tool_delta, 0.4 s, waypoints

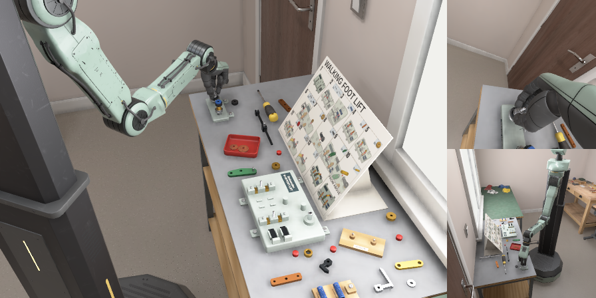R -79 903 1391, 1 100 3, 35 -3 94, 12, tips 19 41 149, 31 72 150, 8 72 150, -13 50 72. Base. Camera 965, -3 65 76, 100 5 0

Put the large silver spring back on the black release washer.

R500500500500499501508t500495500i500506500m500506500r500499501 B500500500
